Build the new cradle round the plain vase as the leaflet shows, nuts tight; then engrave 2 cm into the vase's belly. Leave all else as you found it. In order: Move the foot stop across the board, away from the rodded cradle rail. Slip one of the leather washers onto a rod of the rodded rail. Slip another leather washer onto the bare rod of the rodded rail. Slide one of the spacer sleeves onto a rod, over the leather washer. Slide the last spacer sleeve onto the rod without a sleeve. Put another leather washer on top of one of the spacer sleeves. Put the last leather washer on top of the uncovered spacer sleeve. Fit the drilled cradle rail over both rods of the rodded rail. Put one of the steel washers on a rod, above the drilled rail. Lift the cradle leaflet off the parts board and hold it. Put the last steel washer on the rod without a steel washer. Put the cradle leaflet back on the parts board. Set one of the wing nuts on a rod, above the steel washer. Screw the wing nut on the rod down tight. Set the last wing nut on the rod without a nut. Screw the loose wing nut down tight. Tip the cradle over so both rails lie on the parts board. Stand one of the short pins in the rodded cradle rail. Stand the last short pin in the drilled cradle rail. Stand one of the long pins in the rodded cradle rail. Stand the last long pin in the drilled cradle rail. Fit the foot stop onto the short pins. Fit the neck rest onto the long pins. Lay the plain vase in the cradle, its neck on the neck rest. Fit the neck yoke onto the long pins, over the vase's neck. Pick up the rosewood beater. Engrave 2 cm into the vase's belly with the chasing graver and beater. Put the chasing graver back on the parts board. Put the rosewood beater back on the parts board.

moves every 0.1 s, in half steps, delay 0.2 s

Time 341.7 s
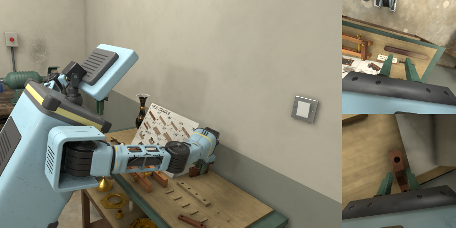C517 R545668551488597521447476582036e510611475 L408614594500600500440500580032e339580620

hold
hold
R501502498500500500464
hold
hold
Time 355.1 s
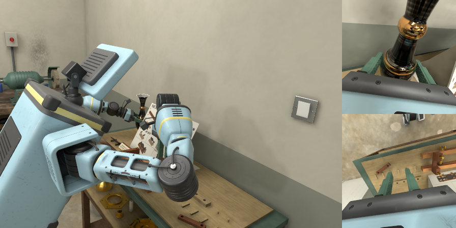C517 R499614475500600500440500580032e510591405 L466642659593534512512500401082e345606623

L489454474509510514500
L480472460512516524500
L475484456512516527500
L474490455512516527500
L475492453512518527500
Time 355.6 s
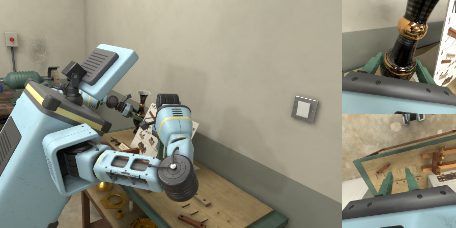C517 R499614475500600500440500580032e510591405 L462636653588547506503508400082e343595623

L477492455513518530500
L477492455513516530500
L477490455512516527500e497488498
L474490455512518527500e498494499
L473492457513518530500e506490499
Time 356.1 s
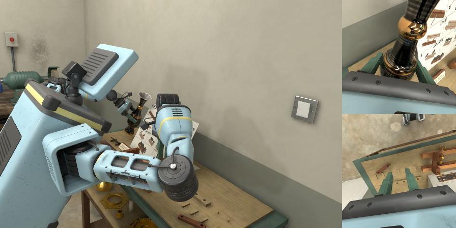C517 R499614475500600500440500580032e510591405 L455634641573569502485519403082e341586622

L474492455513518530500e506488499
L475490456512518527500e510490500
L474490458512518527500e514490501
L474490455513518530500e519490502
L475490453513518530500e522486501
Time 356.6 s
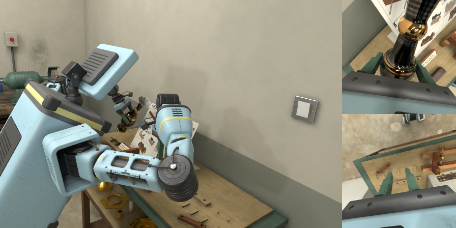C517 R499614475500600500440500580032e510591405 L447633630552585501464523410082e341584621

L477492450511518528500
L485492444511518528500
L494494432513518530500
L510498417513518530500
L523504407512516527500
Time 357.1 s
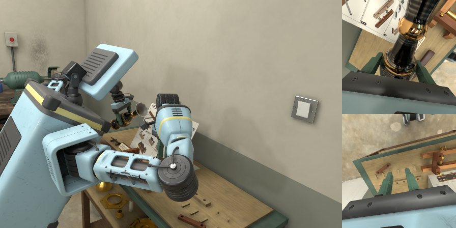C517 R499614475500600500440500580032e510591405 L441631615525597507442521421082e351577621

L533508404510514523500e599458482
L537510405508512519500e602462475
L541508406507510518500e608468467
L544510405505510516500e607476461
L544510405505510516500e607480451
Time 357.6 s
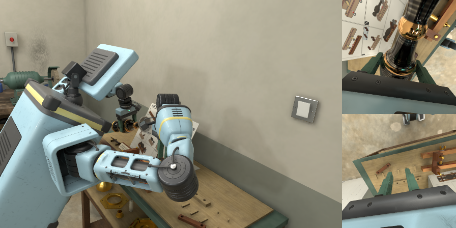C517 R499614475500600499440500580032e510591405 L450633590505599515430514430082e378567616

L543510407506510515500e606486443
L545508408508510516500e602484432
L545508408508512516500e598482421
L543510407506510515500e592486412
L542510409506510515500e585494408
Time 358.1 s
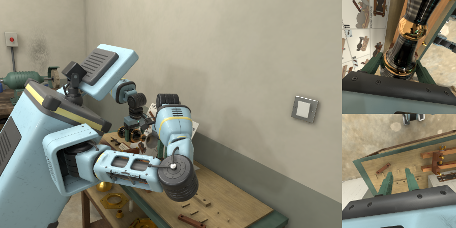C517 R499614475500600499440500580032e510591405 L461636568493598521423508437082e402564603

L540514415506510515500e579512412
L535522424506508512500e568522421
R500500500 L523532450504506508500
L511534478
L502522497
